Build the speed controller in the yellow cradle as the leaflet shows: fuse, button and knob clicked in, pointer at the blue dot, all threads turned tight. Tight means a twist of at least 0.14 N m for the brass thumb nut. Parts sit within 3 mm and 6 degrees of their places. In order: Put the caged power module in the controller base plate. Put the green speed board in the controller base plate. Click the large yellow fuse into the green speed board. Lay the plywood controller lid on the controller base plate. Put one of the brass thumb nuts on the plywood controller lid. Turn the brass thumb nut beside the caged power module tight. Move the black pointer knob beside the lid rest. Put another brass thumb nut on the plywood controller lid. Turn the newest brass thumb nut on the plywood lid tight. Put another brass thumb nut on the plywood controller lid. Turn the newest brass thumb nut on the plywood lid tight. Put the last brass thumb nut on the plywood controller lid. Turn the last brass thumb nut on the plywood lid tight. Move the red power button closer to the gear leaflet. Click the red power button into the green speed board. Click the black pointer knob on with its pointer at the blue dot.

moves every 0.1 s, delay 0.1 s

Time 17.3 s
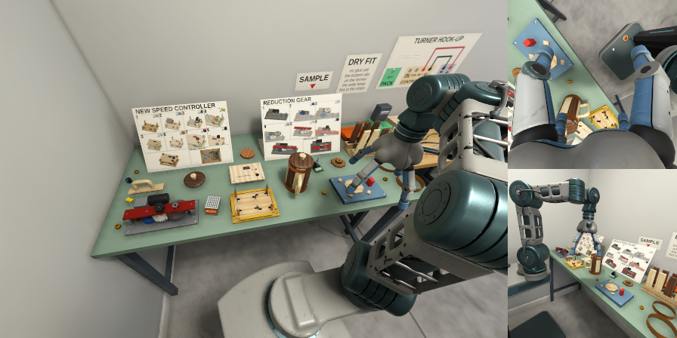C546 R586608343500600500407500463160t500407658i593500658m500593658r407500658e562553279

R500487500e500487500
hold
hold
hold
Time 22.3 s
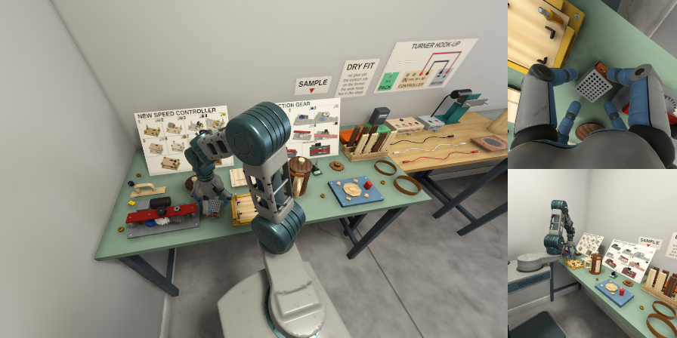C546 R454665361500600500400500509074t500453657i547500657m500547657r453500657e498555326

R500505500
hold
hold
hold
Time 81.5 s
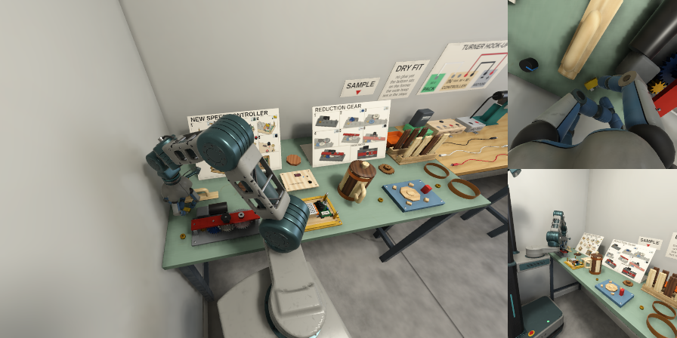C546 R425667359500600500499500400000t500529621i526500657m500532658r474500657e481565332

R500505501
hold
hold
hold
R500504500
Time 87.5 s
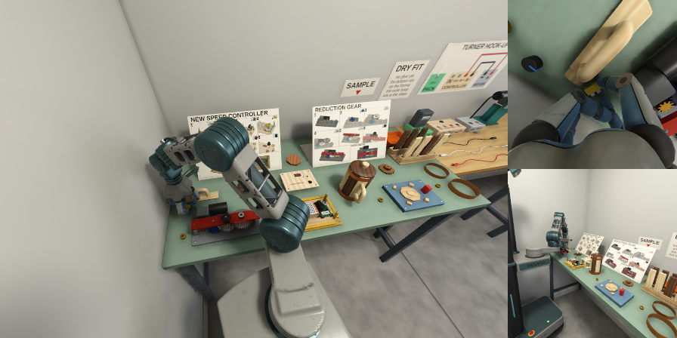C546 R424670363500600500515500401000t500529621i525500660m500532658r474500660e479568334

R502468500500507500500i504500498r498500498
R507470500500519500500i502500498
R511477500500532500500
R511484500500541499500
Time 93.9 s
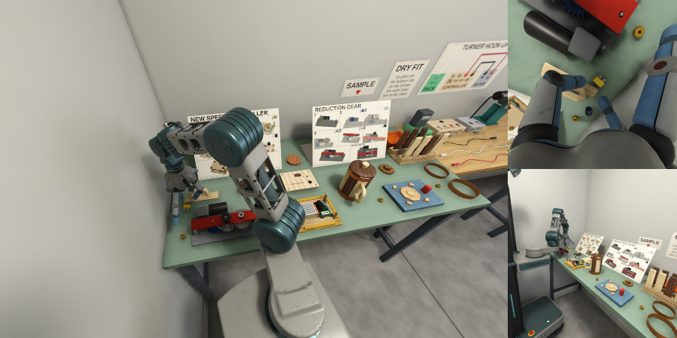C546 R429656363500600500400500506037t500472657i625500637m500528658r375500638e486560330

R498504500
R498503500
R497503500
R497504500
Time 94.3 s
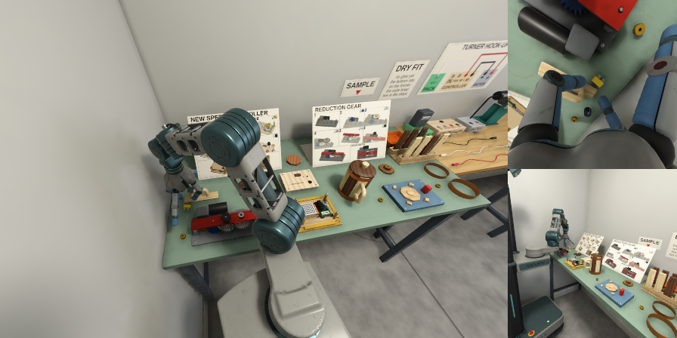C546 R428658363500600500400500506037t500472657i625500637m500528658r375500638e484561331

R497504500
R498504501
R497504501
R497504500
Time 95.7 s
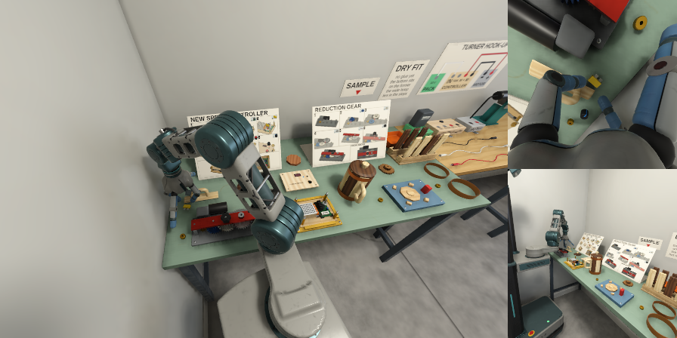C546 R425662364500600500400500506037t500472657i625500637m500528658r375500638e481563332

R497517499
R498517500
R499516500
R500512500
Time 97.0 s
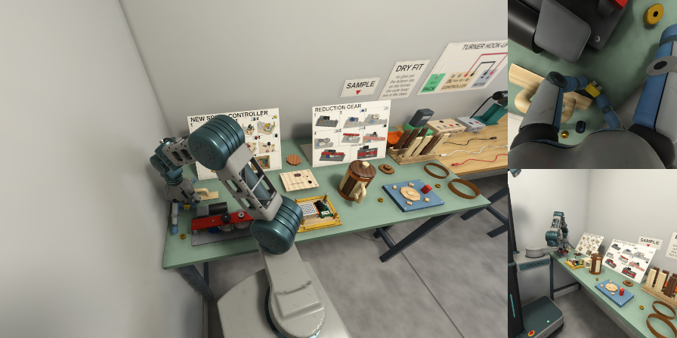C546 R424672363500600500400500506028t500476657i625500637m500523658r375500638e476566334

Rt500501500i499500501m500497499
Rt500503498i497500503m500493496r503500503
R500501500t500506496i493500506m500488493r507500506
Rt500508496m500487493
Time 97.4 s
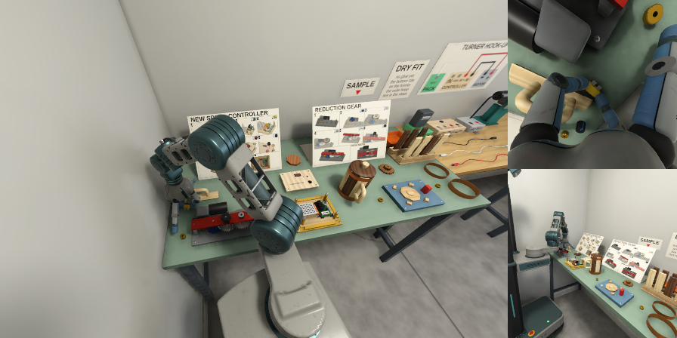C546 R424672363500600500400500506024t500477658i623500639m500520658r377500639e476566334

Ri493500506m500488494r507500506
Rt500506498i493500505m500492497r507500505
Rt500505498i493500505m500493497r507500505
Ri496500503
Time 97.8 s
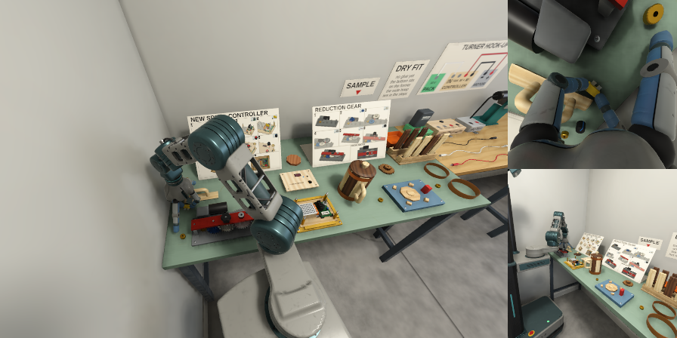C546 R424672363500600500400500506023t500478657i614500646m500520657r385500646e476566334

Ri495500503r505500503
R500497500
R500494500i498500501
R500491500
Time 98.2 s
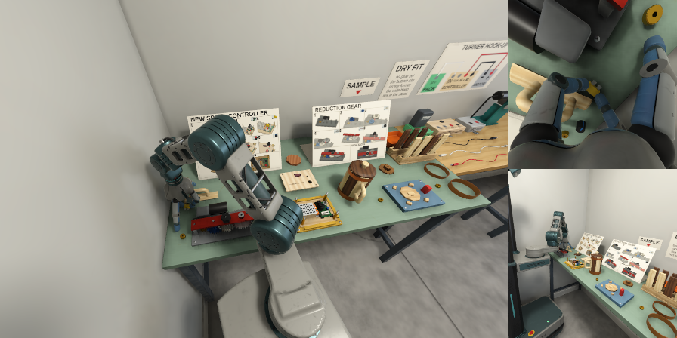C546 R424671363500600500400500506018t500480656i609500650m500517656r391500649e476566334

R501489500i499500500m500496499
R501486500t500502500i498500501m500497499r502500502
R501484500t500500502i515500488m500502503r485500488
R501484501m500502503
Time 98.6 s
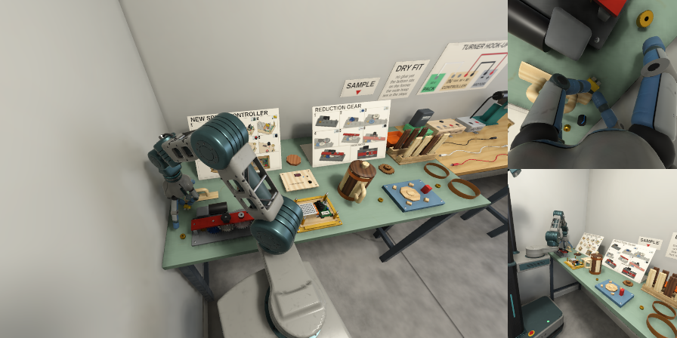C546 R424666363500600500400500506009t500484655i608500650m500512654r392500650e478564333

R501486500t500501502m500501503
R501488500t500503501m500498501
R500492500t500504500m500496500
Rt500505500m500495500r499500500
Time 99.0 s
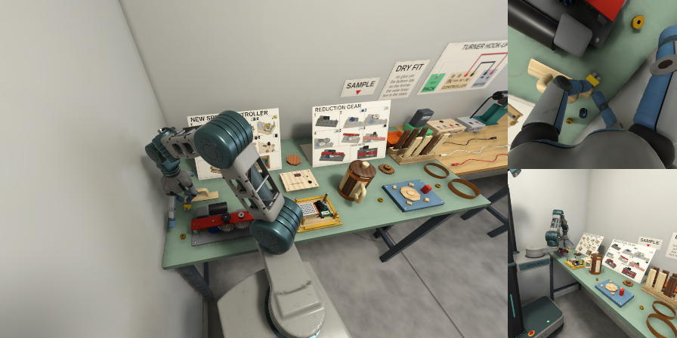C546 R425661363500600500400500506009t500485658i623500638m500513657r377500638e480562331

R500499500t500505500i501500500m500495500
Rt500505500m500496500
Rt500501500m500501500
Rt500485500m500517500
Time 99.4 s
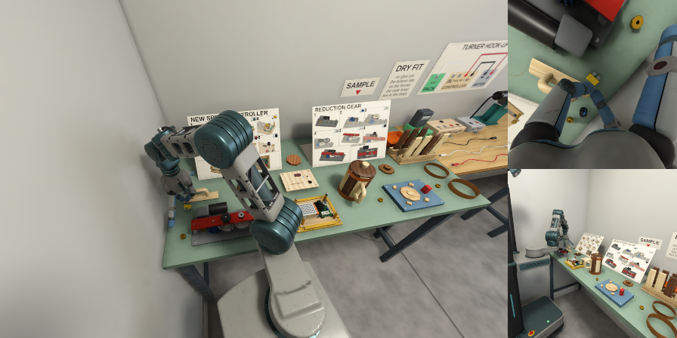C546 R425660363500600500400500506000t500490658i625500638m500508657r376500638e481562331

Rm500518500
Rt500487500m500514500
hold
hold
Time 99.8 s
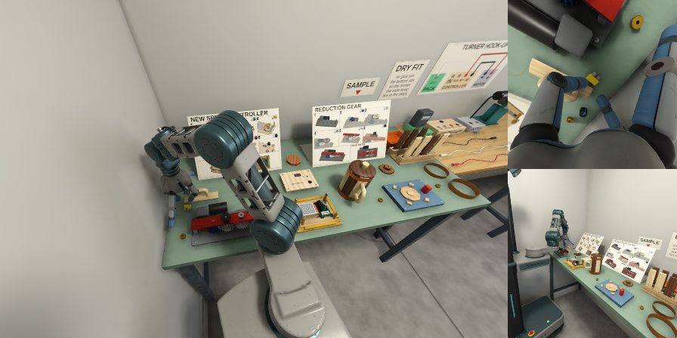C546 R425660363500600500400500506030t500475658i624500638m500524658r376500638e481562331

hold
R500504500
R499509500
R499514500
R499517500
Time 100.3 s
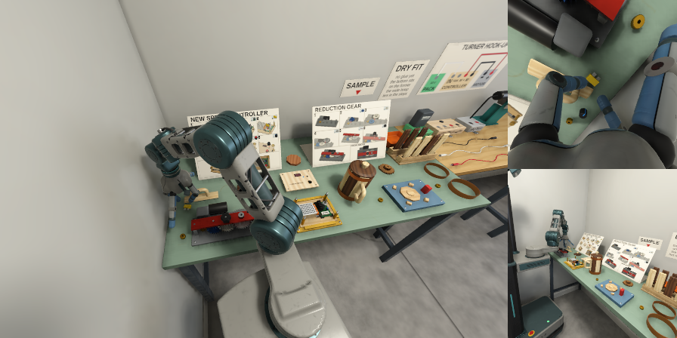C546 R425662363500600500400500506032t500474658i624500638m500525658r376500638e480563332

R500518500
R500517500
R500514500
R500511500
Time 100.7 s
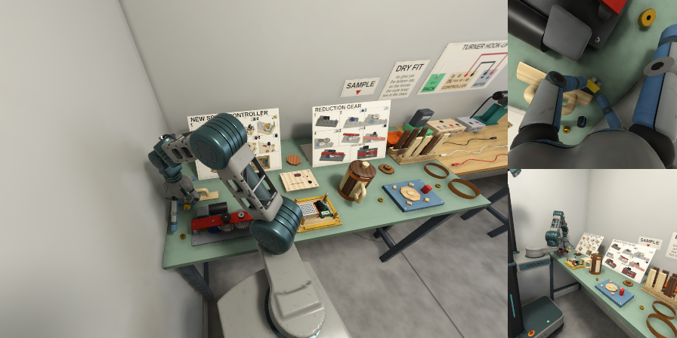C546 R424669363500600500400500506032t500474658i624500638m500526658r376500638e477565333

R501506500
R501502500
hold
hold
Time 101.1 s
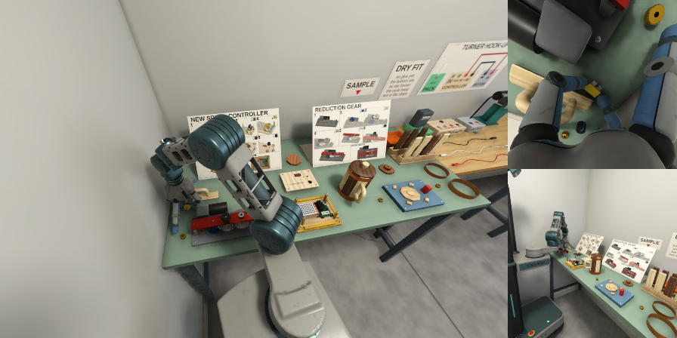C546 R425672363500600500400500506032t500474658i624500638m500526658r376500638e476566334

Rt500503500m500497500
Rt500505500m500495500
Rt500505500m500495500
Rt500506500m500495500
Rt500503498i499500501m500496498
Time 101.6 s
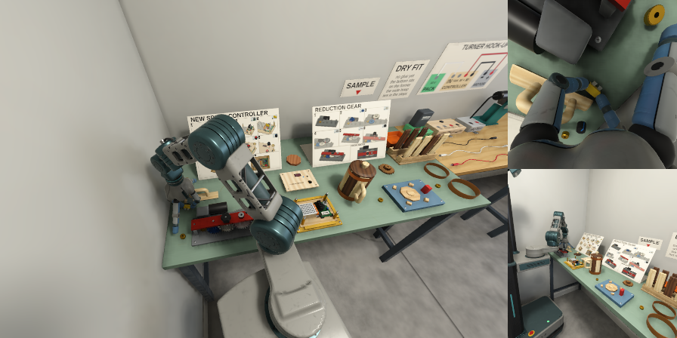C546 R425672363500600500400500506026t500478658i624500638m500523658r376500638e476566334

Ri497500503m500495497r503500503
Ri495500504m500494497r505500504
Ri495500504r505500505
Ri496500504m500495498r504500504
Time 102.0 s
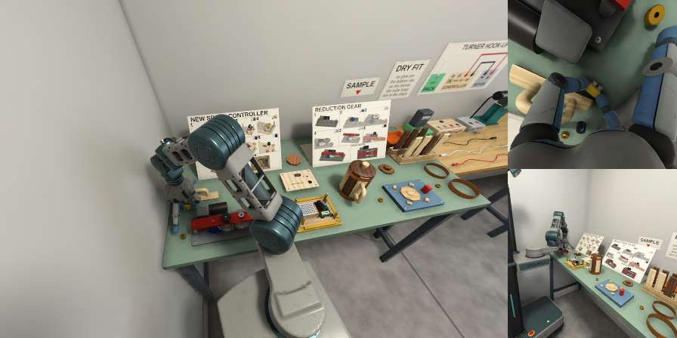C546 R425672363500600500400500506025t500478657i621500641m500522657r379500641e476566334

Ri493500505r506500504
Rm500496498r503500502
hold
R500500500i497500502r504500503
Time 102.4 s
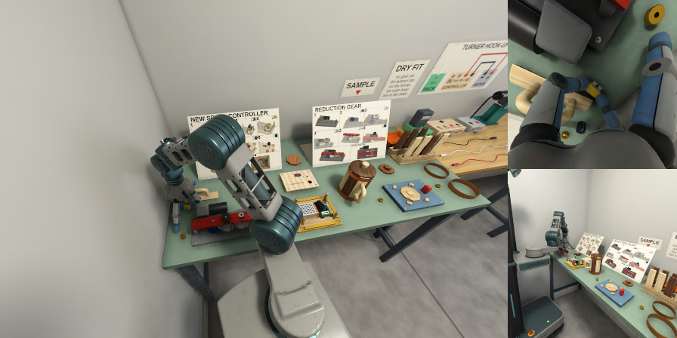C546 R425672363500600500400500506025t500478657i613500647m500522657r384500645e476566334

R500501500
hold
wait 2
R500500500
R500499500
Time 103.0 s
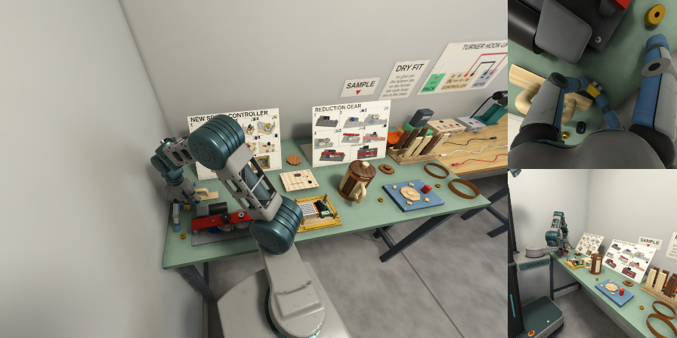C546 R424672363500600500400500506025t500478657i612500648m500522657r388500648e476566334

R500497500
R500496500
R500495500
R500494500
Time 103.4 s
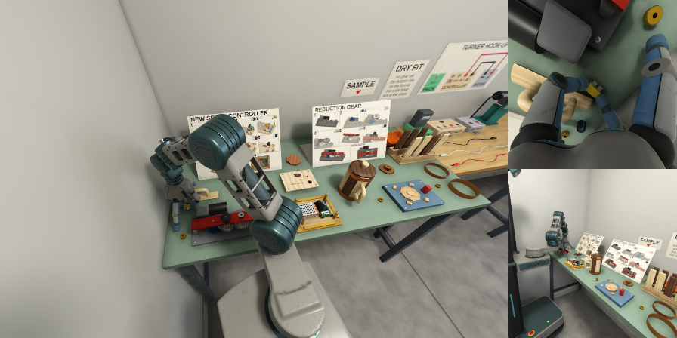C546 R425671363500600500400500506025t500478657i611500648m500522657r388500648e476566334

R500493500
R500492500
R500492500
R500492500
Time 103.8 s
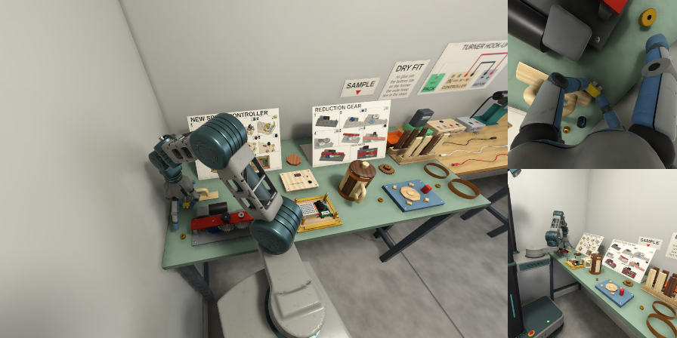C546 R424668363500600500400500506025t500478657i611500648m500522657r388500648e477565333

R500493500
R500495500
hold
R500499500
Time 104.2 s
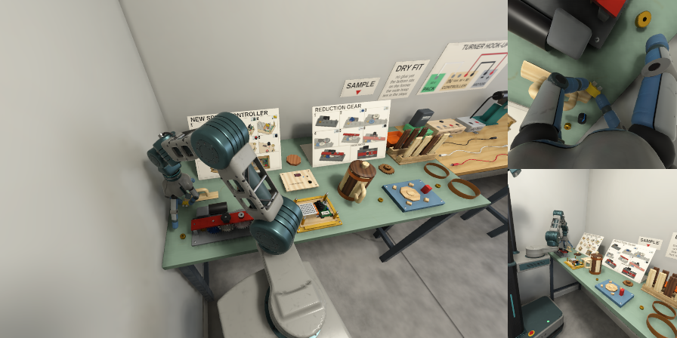C546 R424666363500600500400500506025t500478657i611500648m500522657r388500648e478564332

hold
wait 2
R500494500
R501486501
R505478503
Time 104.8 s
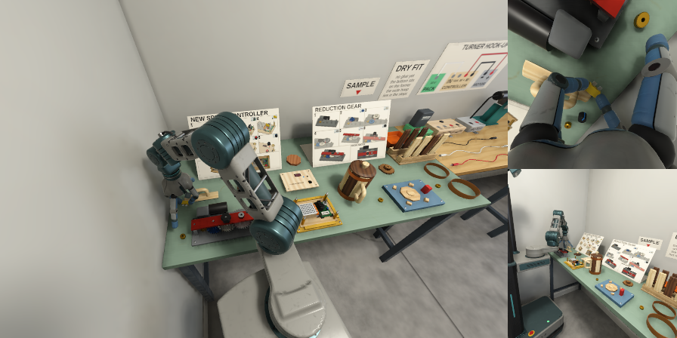C546 R425664363500600500400500506025t500478657i611500648m500522657r388500648e479564332

R512473505
R522469508500501500500
R531466510500503500500
R538465510500507499500
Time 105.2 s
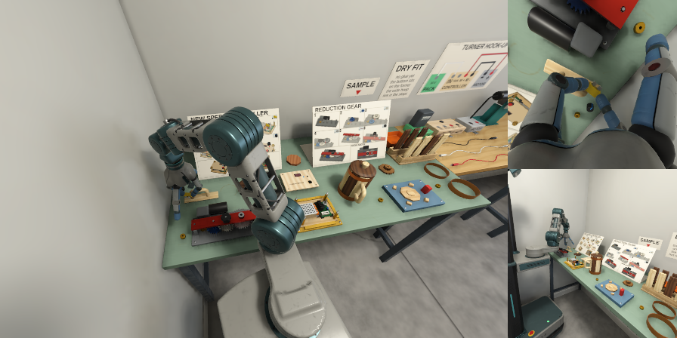C546 R431652366499600500400499507025t500478657i611500648m500522657r388500648e486560330

R543467509499512499500
R547471508499517499500
R550476507500522499500
R550481505500525500500
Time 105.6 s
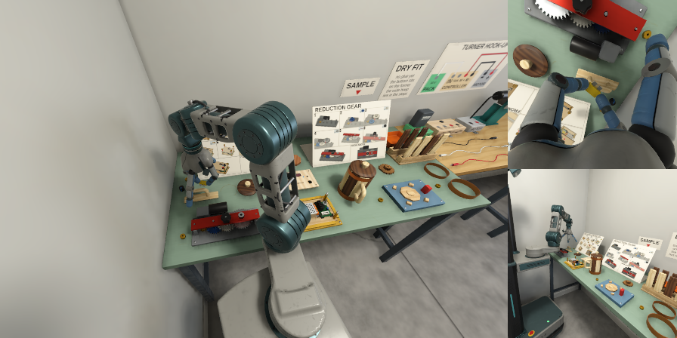C546 R450639370500600500404500526025t500478657i611500648m500522657r388500648e501555326

R549485503500527500500
R548489502499528499500
R546493501499527499500
R544496499499527499500
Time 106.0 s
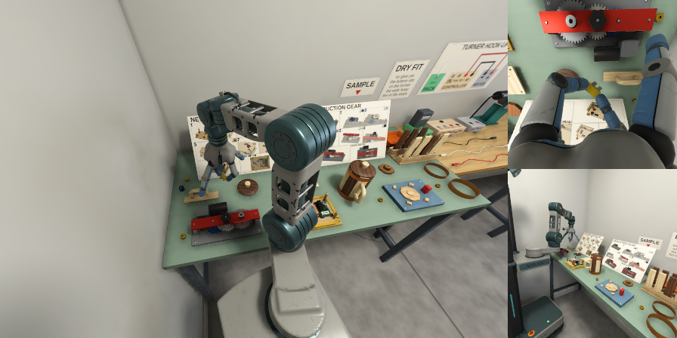C546 R470633371500600500421499562025t500478657i611500648m500522657r388500648e516552319

R544497498500527499500
R543499498500527500500
R542501497500527500500e522501484
R542502496499528499500
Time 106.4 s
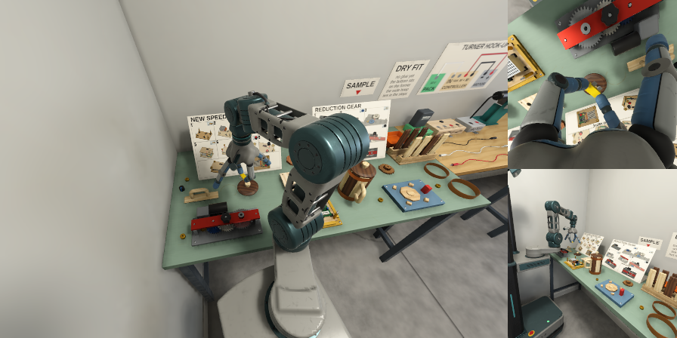C546 R489632370499600500452499588025t500478657i611500648m500522657r388500648e526552311

R542503495499527499500
R543505494500527500500
R544506493500527500500
R545507491500527500500
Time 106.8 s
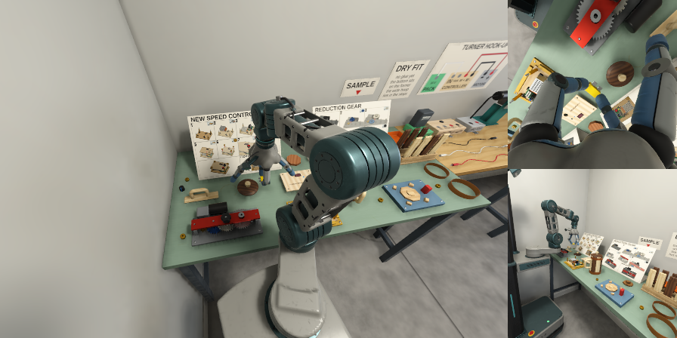C546 R507634368499600500490500600025t500478657i611500648m500522657r388500648e534553304

R545509490499527499500
R548511488499527499500
R550512487500526499500
R551513484500523500500
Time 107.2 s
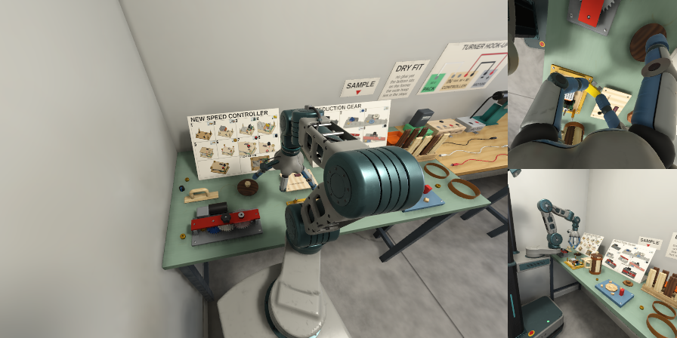C546 R527638363500600500530500595025t500478657i611500648m500522657r388500648e537554295

R550514482500520500500
R546514481500514499500
R542514480500509499500
R534511481
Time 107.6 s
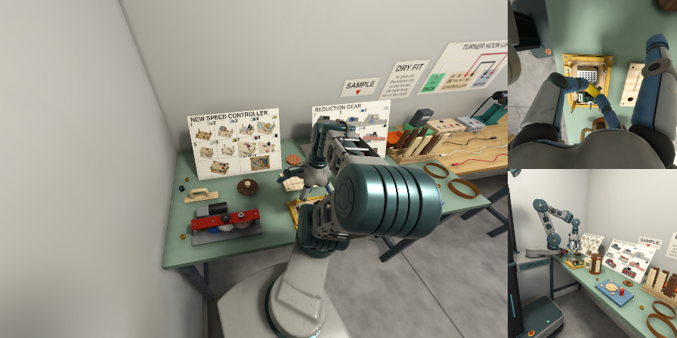C546 R547644356499600500554500584025t500478657i611500648m500522657r388500648e539556288

R527510484e510500491
R515510491e522497496
R506510497e529495500
R501506499e520497501
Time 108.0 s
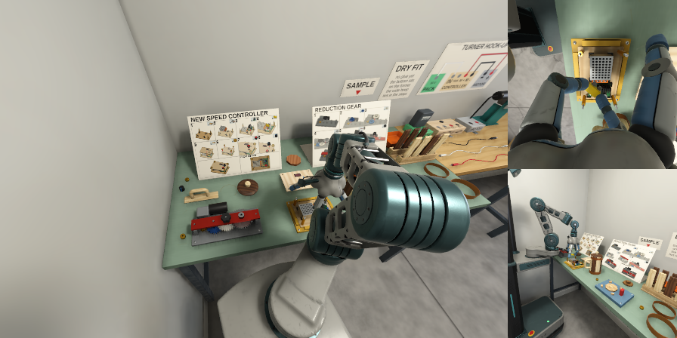C546 R557649350500600500555500583025t500478657i611500648m500522657r388500648e544556285

R499502500e508499500
hold
hold
hold
hold
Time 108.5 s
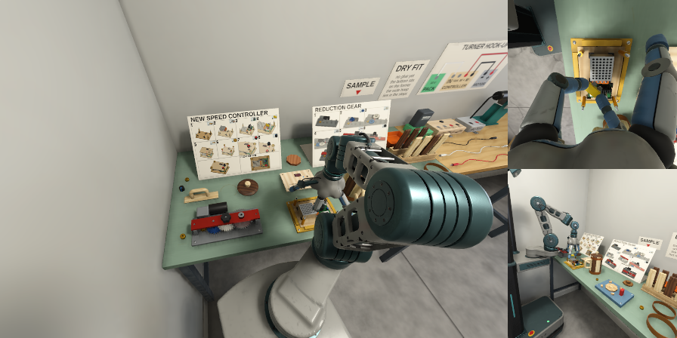C546 R557650350500600500555500583025t500478657i611500648m500522657r388500648e549555285

R500505500
R500510500500501500500e507497506
R500514500e513496509
R501516501e515495511
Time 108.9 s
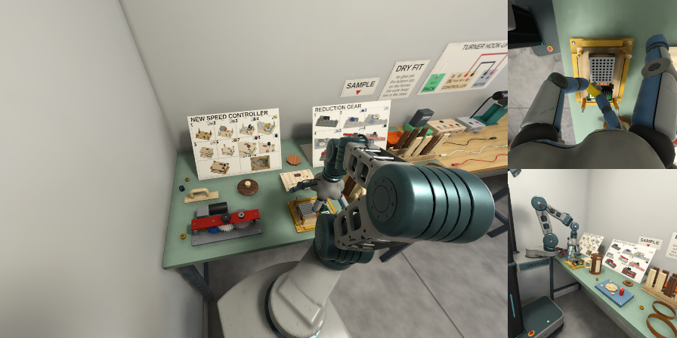C546 R557653350500600500556500583025t500478657i611500648m500522657r388500648e550554286

R500517501e512496512
R500515500e509497511
R500512499e507498509
R500508500e504499506
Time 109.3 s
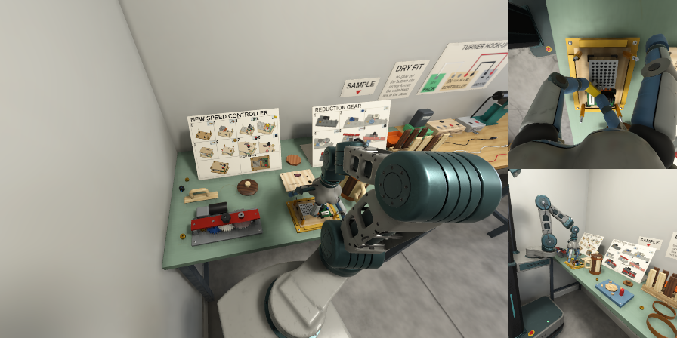C546 R557659350500600500556500583025t500478657i611500648m500522657r388500648e555552291

R500504500e502500503
Re501500501
R500500500
hold
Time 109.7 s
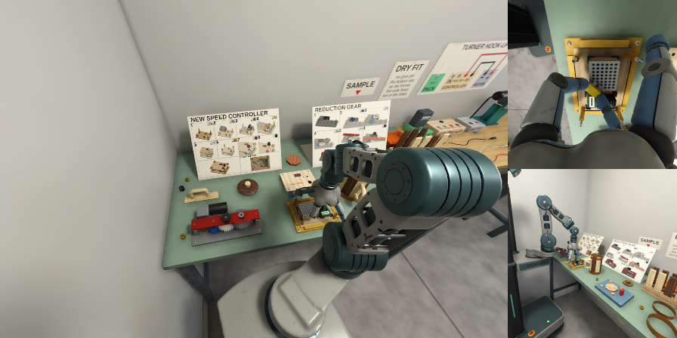C546 R557661350500600500556500583025t500478657i611500648m500522657r388500648e556552293

Rt500502500
Rt500501500m500499500
Rt500499500m500501500
Rt500497500m500503500
Rt500495500m500505500
hold
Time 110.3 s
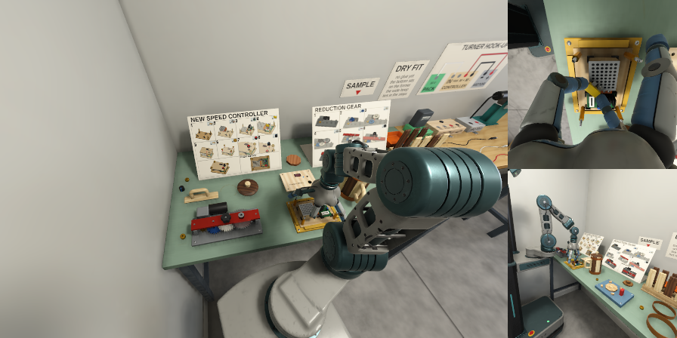C546 R557661351500600500556500583028t500477657i611500648m500523657r388500648e556552293

Ri505500496r495500496
Ri509500494m500502500r491500493
Rt500499500i509500493r490500492
R500502500i508500494r492500494
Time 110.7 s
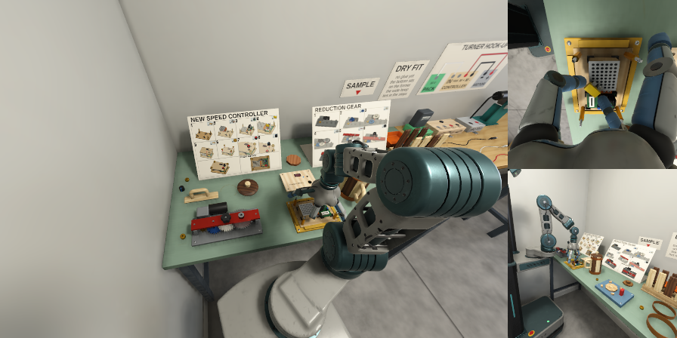C546 R557661351500600500556500583036t500473658i615500645m500527658r385500645e556552293

R500504500r495500496
R500504500i503500497
Rr499500499
Re504501500
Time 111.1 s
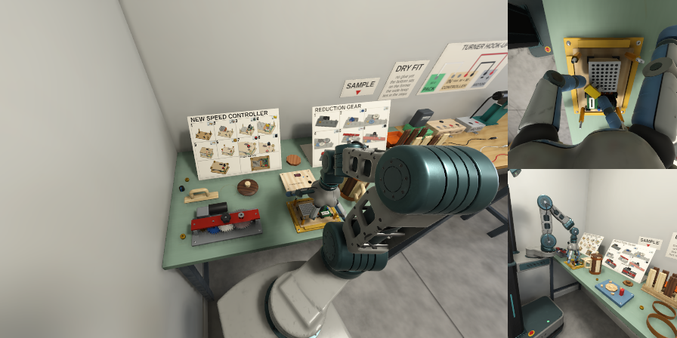C546 R557662350500600500556500583037t500472658i623500639m500528657r377500639e556552294

R500500500
hold
hold
Rt500505500m500495500
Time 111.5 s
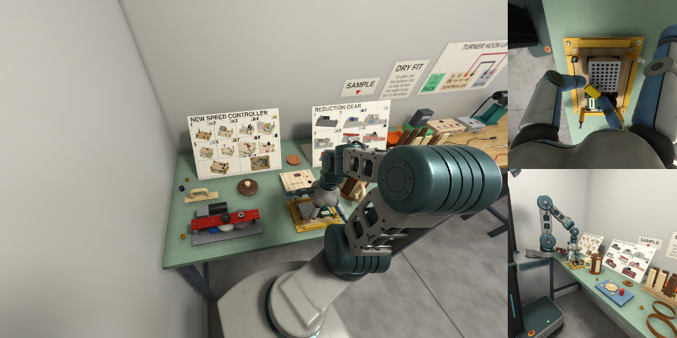C546 R557662351500600500556500583037t500472658i624500638m500528657r376500638e557552294

hold
Rt500505500m500495500
Rt500505500m500495500
Rt500505500m500495500
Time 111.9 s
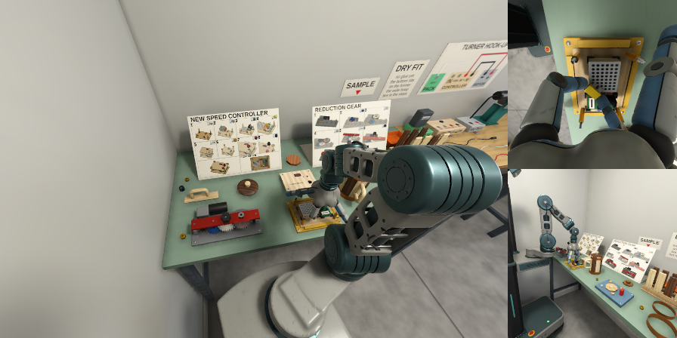C546 R557662351500600500556500583028t500477658i624500638m500524658r376500638e557552294

Rt500502499m500497499
Rt500503498i498500502m500495497r502500502
Ri496500504r504500504
Rt500505498i495500504m500493497r505500504
Ri496500504r504500504
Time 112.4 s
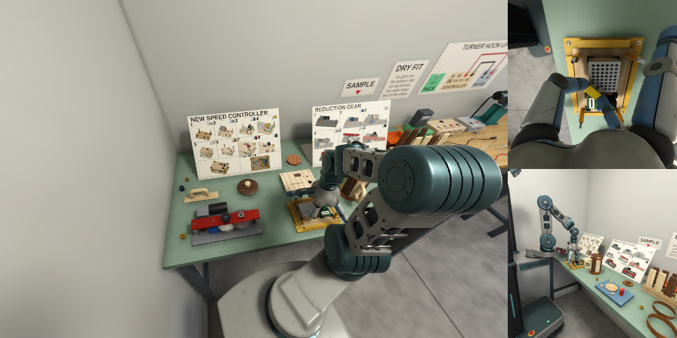C546 R557662351500600500556500583025t500478657i622500640m500523657r378500640e557552294

hold
R500499500t500504499i495500504r505500504
R500493500i498500502r502500502
R501486500e505500490
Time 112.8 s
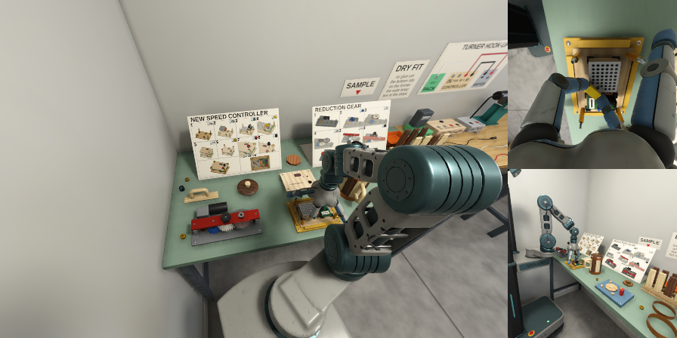C546 R557662350500600500556500583025t500479657i618500644m500523658r382500644e557552294

R505479499500504500500e508500486
R509475499500509500500e507500484
R514477500500516500500e504501486
R518481500499523500500
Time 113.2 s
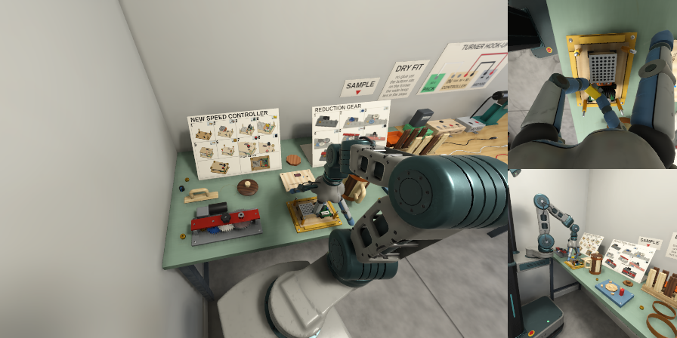C546 R559654350500600500561500579025t500479658i617500645m500523657r383500645e560552288

R522488499499527500500
R523494499500527500500
R523500499500527500500
R522505499500526500500
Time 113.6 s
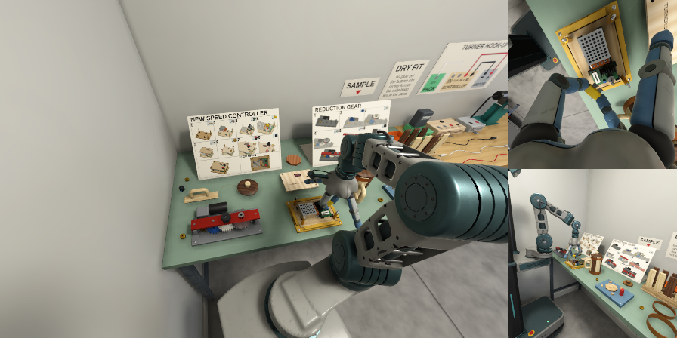C546 R568648350500600500585500552025t500479658i617500645m500523657r383500645e560552285

R517509499500522500500
R513511499500516499500
R508512499500509499500
R504512500
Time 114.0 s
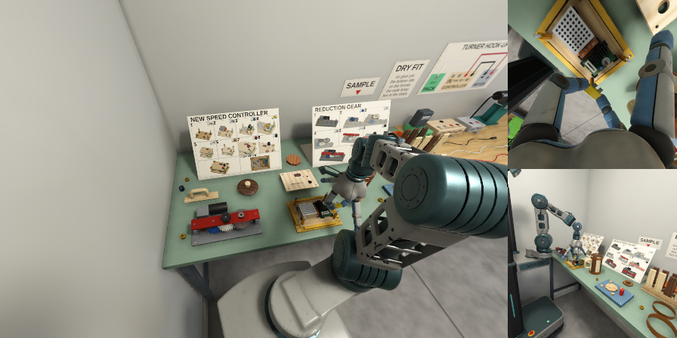C546 R575652350500600500598500522025t500479658i617500645m500523657r383500645e560552288

R502509500
R501506500
R500505500
R499505501
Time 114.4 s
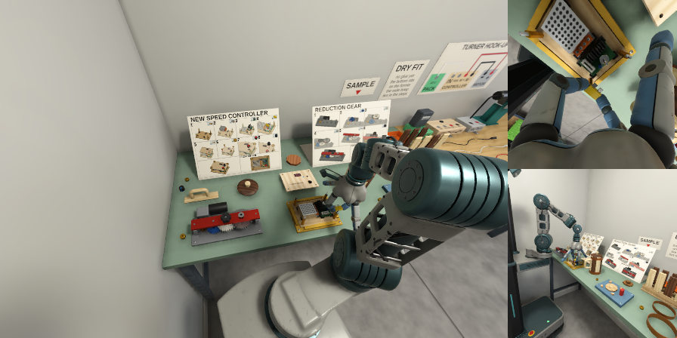C546 R577656350500600500598500519025t500479658i617500645m500523657r383500645e561552291

R499504501
R500504501
R500504500
R500504500
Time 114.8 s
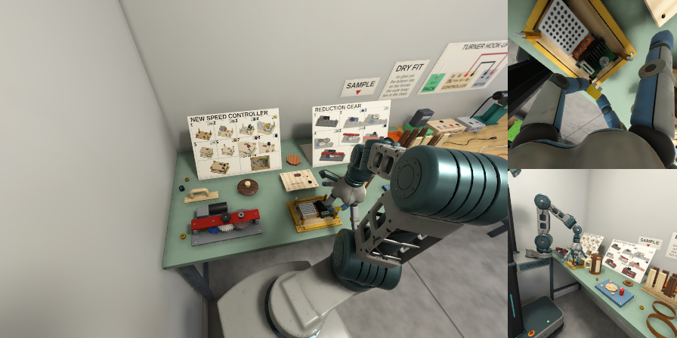C546 R576657350500600500598500520025t500479658i617500645m500523657r383500645e561552292

R500503499
R500503499
R500500501
R499497503
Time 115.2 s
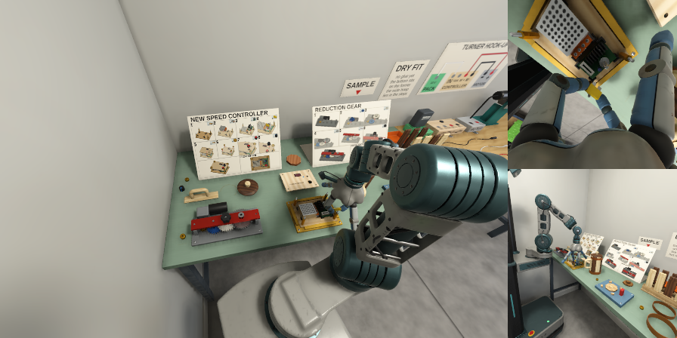C546 R576659350500600500598500520025t500479658i617500645m500523657r383500645e561552293

R499491503
R500486502
R501483499
R501484496
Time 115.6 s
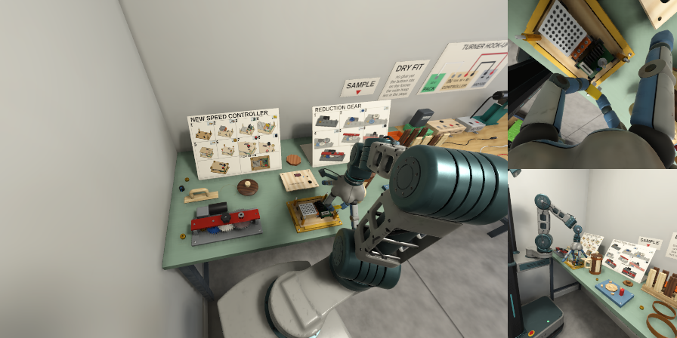C546 R576656351500600500598500520025t500479658i617500645m500523657r383500645e561552292

R500490497
hold
hold
hold
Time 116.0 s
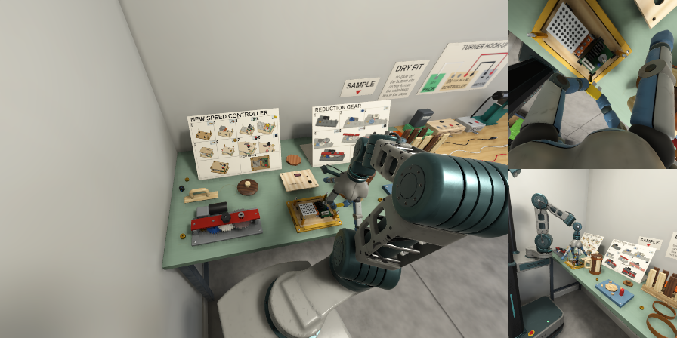C546 R576651350500600500598500520025t500479658i617500645m500523657r383500645e560552288

R501500491
R501501482
R500504481e503500483
R498507487e505500490
